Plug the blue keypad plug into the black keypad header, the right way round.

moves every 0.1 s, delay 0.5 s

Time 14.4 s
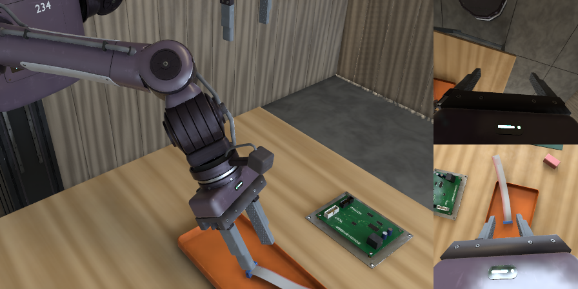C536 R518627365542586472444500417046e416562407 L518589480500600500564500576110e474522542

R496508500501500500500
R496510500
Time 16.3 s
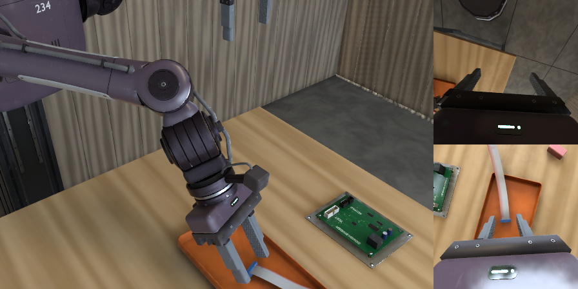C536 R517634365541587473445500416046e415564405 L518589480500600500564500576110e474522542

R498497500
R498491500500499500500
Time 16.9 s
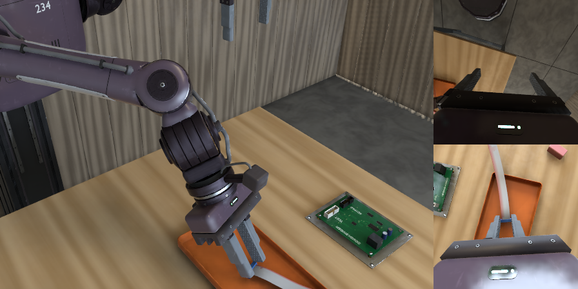C536 R517634365541587473445500416024e415564404 L518589480500600500564500576110e474522542

R488469534501473501500
R486471541501468500500
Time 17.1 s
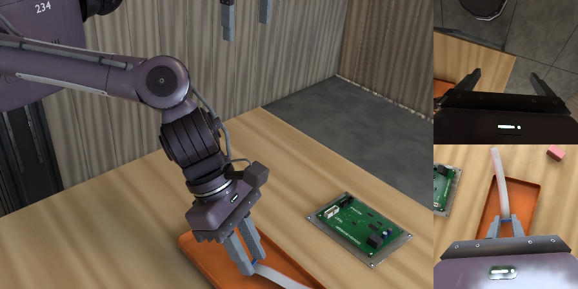C536 R517632365542587473446500416024e415563404 L518589480500600500564500576110e474522542

R485475544500467501500
R485477544500466501500
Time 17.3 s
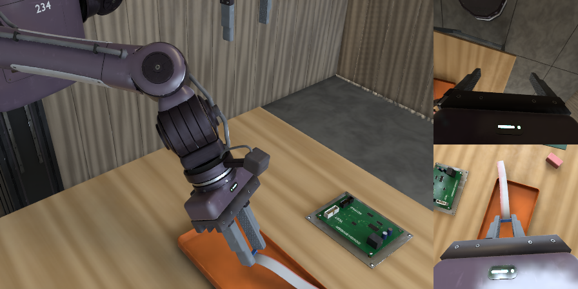C536 R516626366543587475450500413024e414561404 L518589480500600500564500576110e474522542

R486482543501466501500
R486489540501466501500e496490504
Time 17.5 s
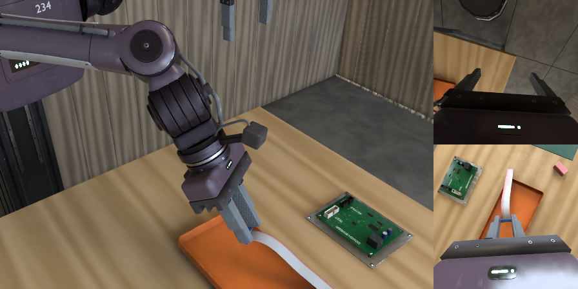C536 R515619372545587483466500406024e410556402 L518589480500600500564500576110e474522542

R486496538500466501500e500491506
R485501537500466501500
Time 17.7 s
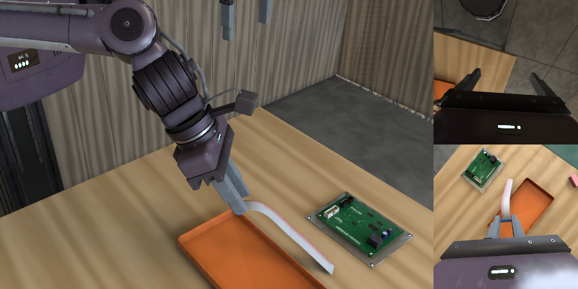C536 R512613381548588495490500400024e404551399 L518589480500600500564500576110e474522542

R485504537500465501500
R485505536500465501500
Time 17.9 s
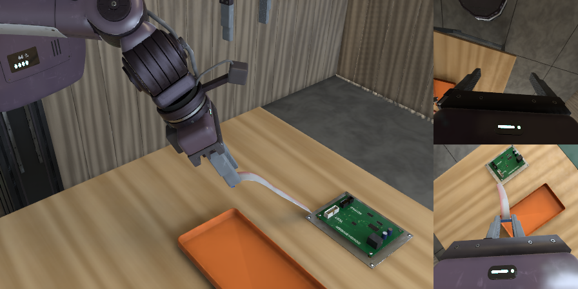C536 R509608391547588507516499401024e400547398 L518589480500600500564500576110e474522542

R485507532500467501500
R486511528500470500500
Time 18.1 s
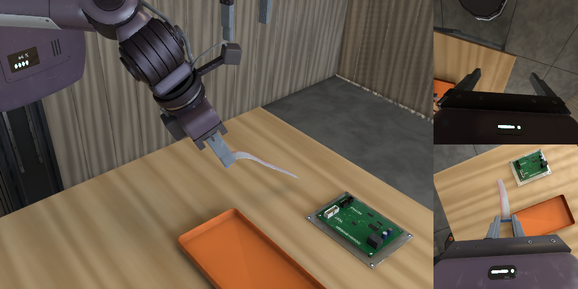C536 R506607400543588519541500409024e398544399 L518589480500600500564500576110e474522542

R488519518500477500500
R490529505500485500500
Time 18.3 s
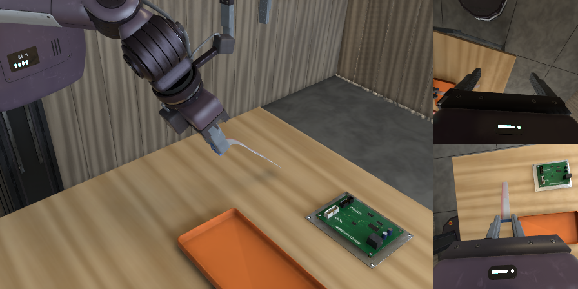C536 R503607408536589529564500423024e398543400 L518589480500600500565500576110e474522542

R492536495500491500500
R493539488500495500500
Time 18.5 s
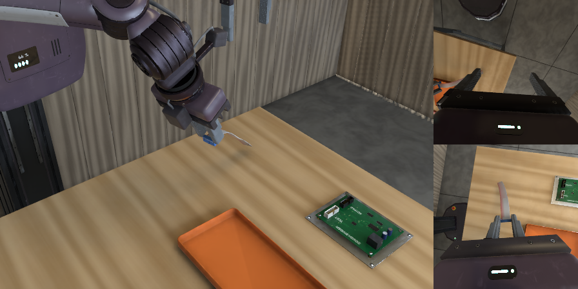C536 R500609416526589537582500443024e399542402 L518589480500600500565500576110e474522542

R494533487
R496522490
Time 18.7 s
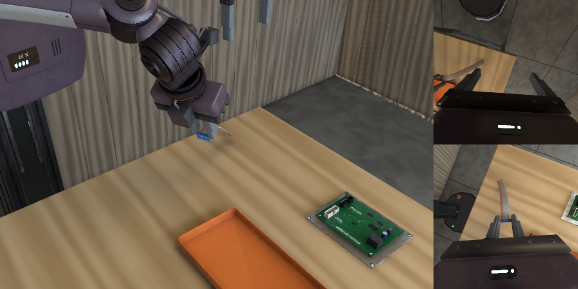C536 R497612421517589542592500462024e402541404 L518589480500600500565500576110e474522542

R496514493
R497510495
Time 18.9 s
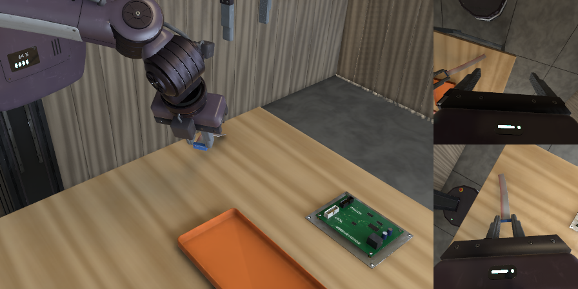C536 R495619421513589543596500471024e404543405 L518589480500600500564500576110e474522542

R498507497
R498503498
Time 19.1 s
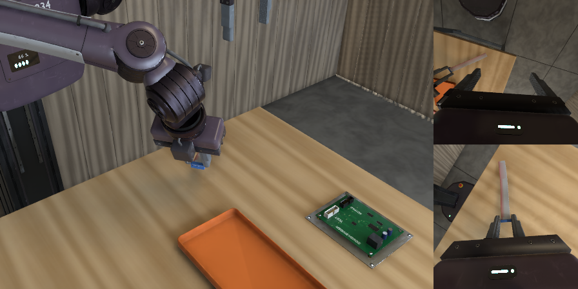C536 R494628418511589544597501474024e405547403 L518589480500600500565500576110e474522542

R498501499
hold
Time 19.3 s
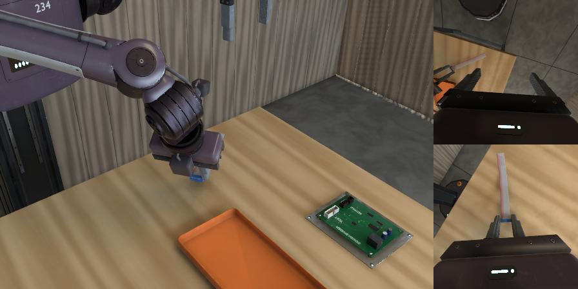C536 R494632416511589544596501474024e405550402 L518589480500600500565500576110e474522542

hold
hold
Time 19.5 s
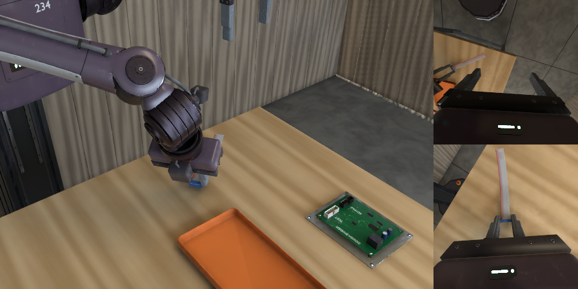C536 R493635416511589544596501474024e406551401 L518589480500600500564500576110e474522542

hold
R499499500
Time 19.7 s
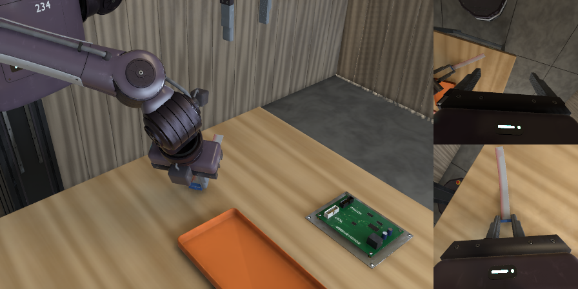C536 R493635415511589544596500474024e406551401 L518589480500600500564500576110e474522542

R500499500
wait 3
R498500500500500500522 L498500498500504500460
L497501495501509500460
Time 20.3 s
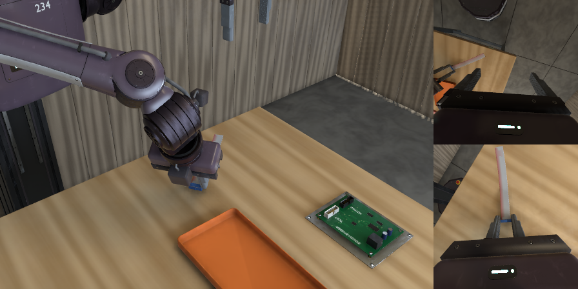C536 R493635415512589544596500474024e406551401 L518589480500600500564500576110e474522542

L495503492502515500460
L493505489502521501500
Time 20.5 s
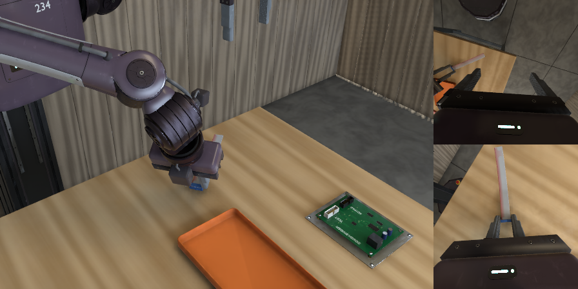C536 R494635415511589544596500474024e406552401 L518589480500600500564500576110e474522542

R499499500 L492506485503528501460
L492507483504533501460
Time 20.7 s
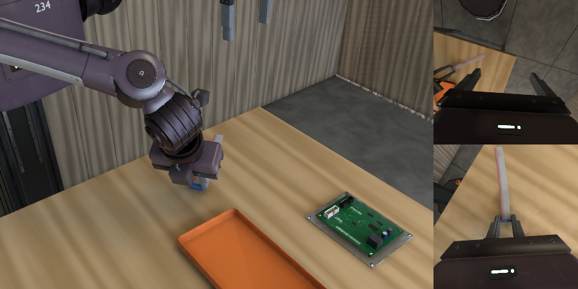C536 R494635415511589544596500474024e406552401 L518589480500600500565500576110e474522542

L491507482504535501469
R498498500 L491508482503536501500
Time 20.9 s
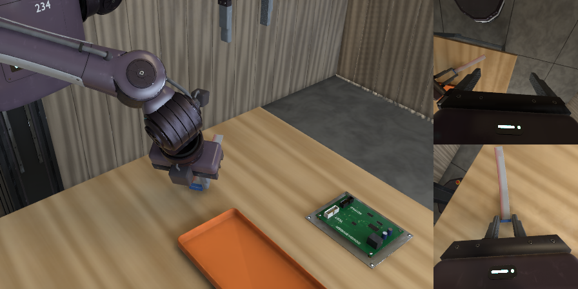C536 R494635415511589544596501474035e406552401 L518589478500600501572499570110e474522540

R498493499 L492508482503536501500
R497487497 L492508482504535500500
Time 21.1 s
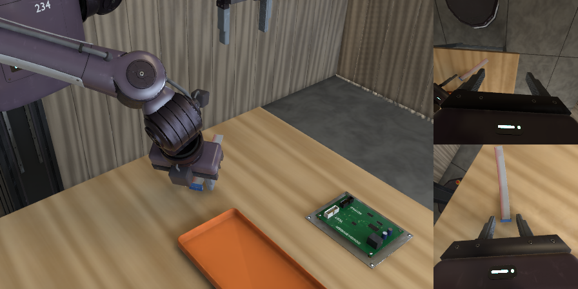C536 R494635415511589544596501474046e406552401 L516591475499600503583499555085e473522538

R496480494 L492507481504535499500
R493474490 L492507481503536498500
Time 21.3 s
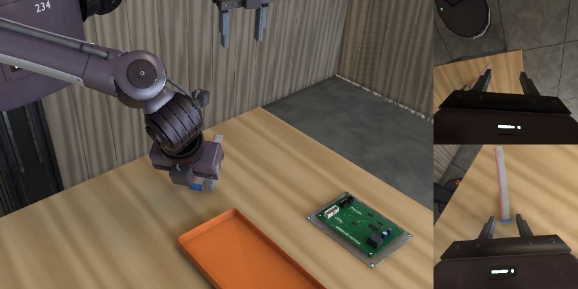C536 R494635415511589544596501474046e406552401 L515592471499600507595498531056e472521532

R483471481 L492508481503536497500e497502487
R473470473 L493508481503536497500e501505488
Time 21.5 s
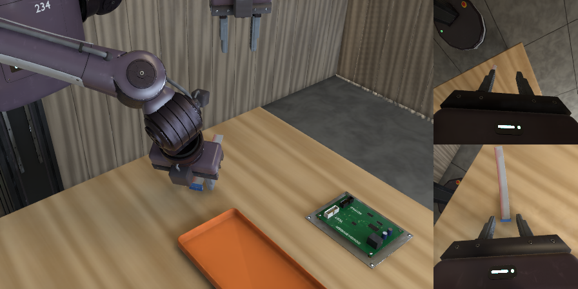C536 R493635415511589544596501474046e406552401 L513594467501600509600499504047e471520528

R466473467 L493508481503536497500e505506490
R463477465 L493507481502536497500e505506492
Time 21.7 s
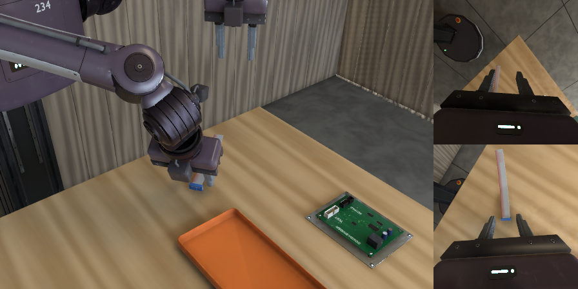C536 R493632414511589544596501474046e405550401 L512596463504599512597499477047e469520523

R462478466e478491493 L493507480502536497500e507506494
R463478467e482493495 L493508480501535497500e509507496
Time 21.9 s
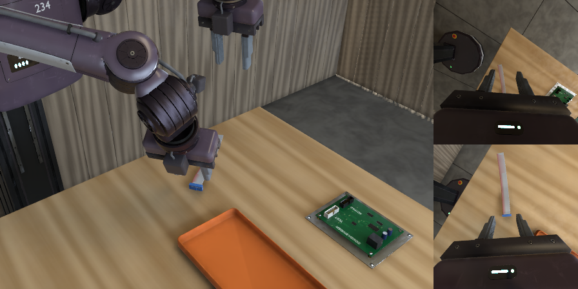C536 R491626411512589544596500474046e404548401 L510598459509599513587499451047e467519519

R465479467e486493499 L493508480500535496500e510507499
R466480469e490492502 L493508480500536496500e513509501
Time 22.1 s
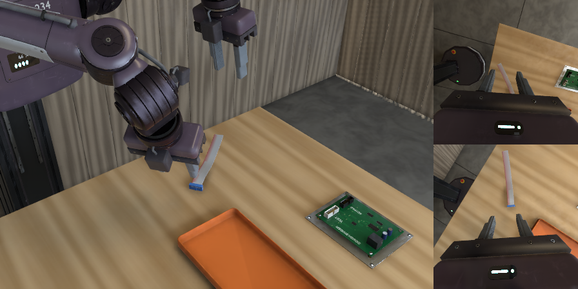C536 R485619404512589543596500474046e398543400 L509600454514598512570499428047e467520517

R470482474e498496502 L493507479499536496500e515509502
R476486478e510503502 L492508479499536496500e515510503
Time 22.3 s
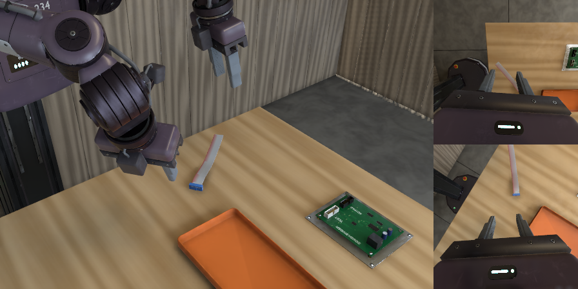C536 R476614396512589544596500473046e391540398 L508602450519598509547499412047e468521516

R484491486e519508503 L493508480499536496500e510507503
R491495494e522509504 L493508480498536496500e512508504
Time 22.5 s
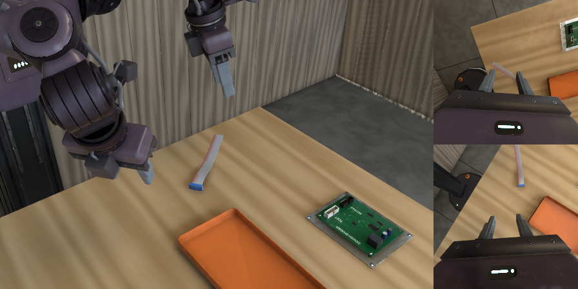C536 R469610388512589544596500473046e386538396 L506604445523597504522499402047e469522515

R497498499e517506504 L492507480497535497500e515511505
Re511503503 L491508480497535498500
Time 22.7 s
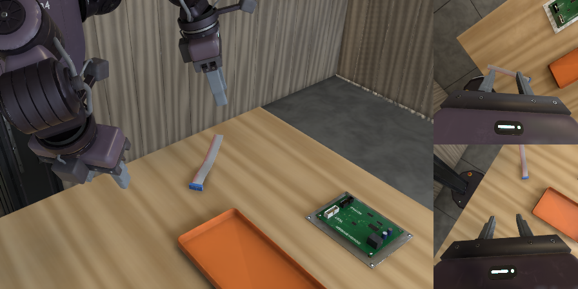C536 R461605381512589544596500473046e382536396 L505605440527596497493499400047e472524516

R499500503 L490507480496536498500
L488507480496536498500
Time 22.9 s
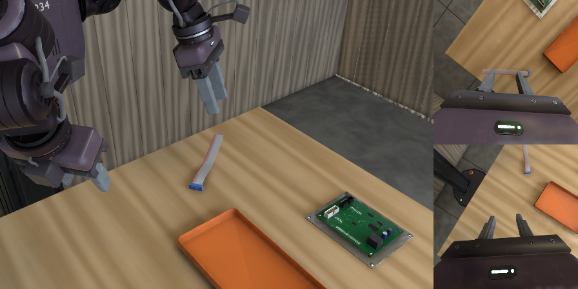C536 R456602376512589544596500473046e382536396 L503607435528595489466499406047e475526517

L489507480496536498500
L490508480495536499500e515517497
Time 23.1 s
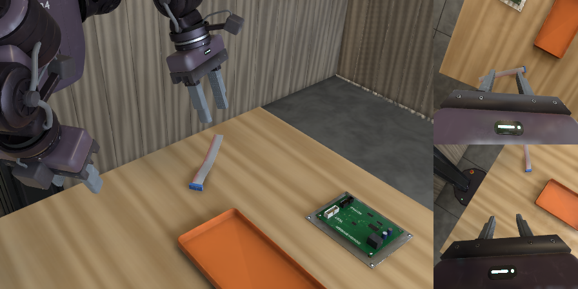C536 R455601375512589544596500473046e386537396 L501609430526594480442499419047e477527518

L490511481496535499500e515520494
L491514483496532499500e511517490
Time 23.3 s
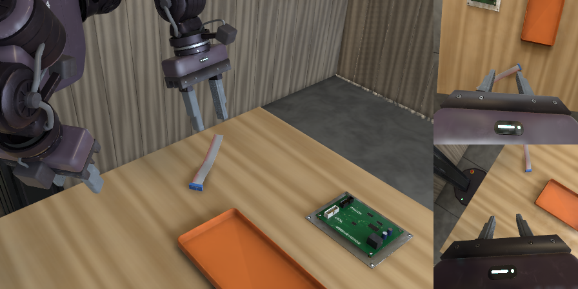C536 R455601375512589544596500473046e387538397 L500611425521594472422499438047e480529519

L493518489497525499500
L495520496498516500500
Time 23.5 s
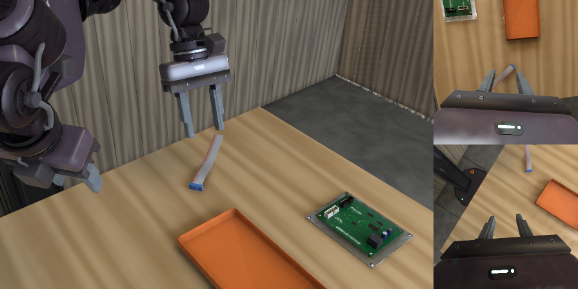C536 R455601375512589544596500474046e387537397 L497613420513592464408499462047e482530520

L497518500498509500500e512518496
L499515501499506500500
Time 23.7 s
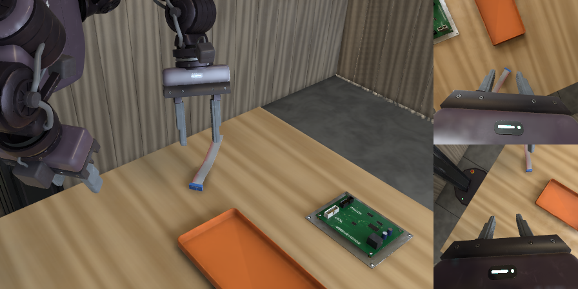C536 R455602375511589544596501474046e387537397 L495615416504591459401499489047e485533520

L500511502
L499505501499502500500
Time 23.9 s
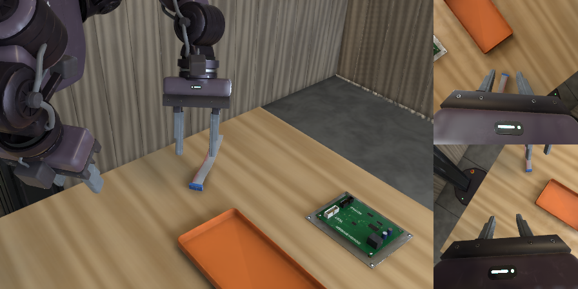C536 R455602375511589544596501474046e387538397 L493619412494590457401500512047e487537518

hold
hold
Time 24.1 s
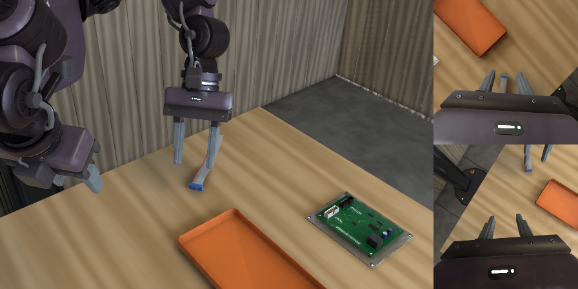C536 R455602375511589544596501474046e387537397 L492623411490590457402500522047e488539516

hold
hold
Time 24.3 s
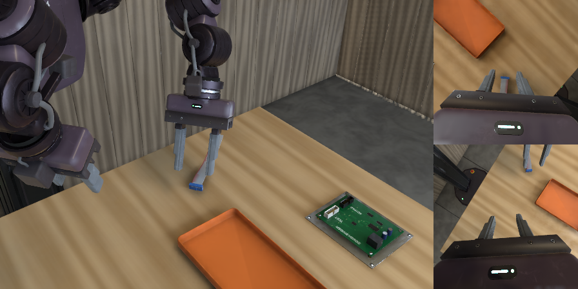C536 R455601375511589544596501474046e387537397 L492627411488589457403500526047e491543516

hold
hold
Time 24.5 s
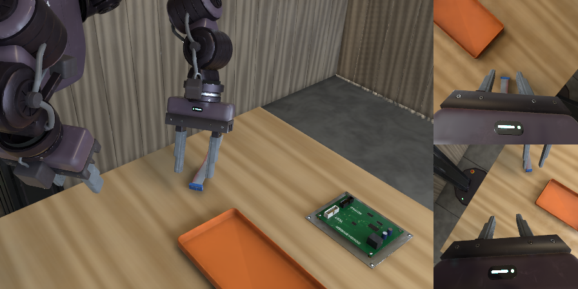C536 R455602375511589544596501474046e387537397 L492628411488589456404500527047e491544516

hold
L499499502
R499500502
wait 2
L499501501
L499503502
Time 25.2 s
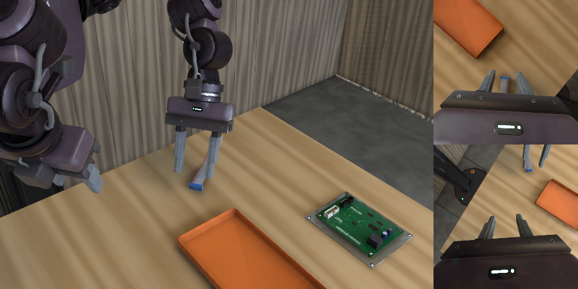C536 R455602375511589544596501474046e387537397 L492628411488589456404500527047e491544516

L500506502499500500500
L500508502
L500510502499500501500
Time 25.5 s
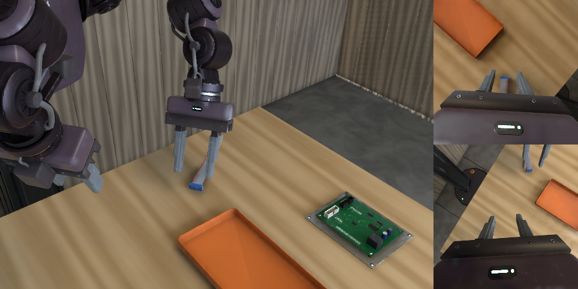C536 R455602375511589544596501474046e387538397 L492627412488589456404500527047e491544517

L500510502498500501500
L499509502
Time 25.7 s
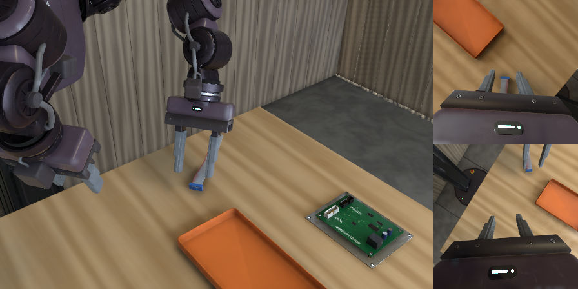C536 R455602375511589544596501474046e387538397 L492628412488589456404500527047e492544516

L499507502
L500504501
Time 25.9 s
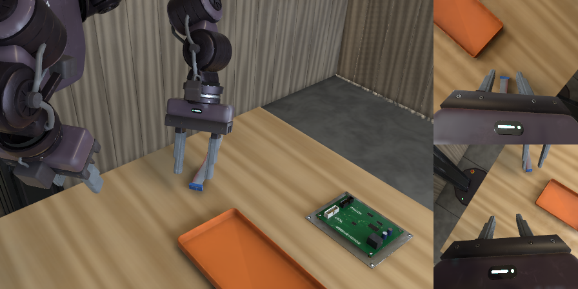C536 R455602375511589544596501474046e387538397 L492629412488589456404500527047e492544517

L500502501499500500500e503507499
Le503506500
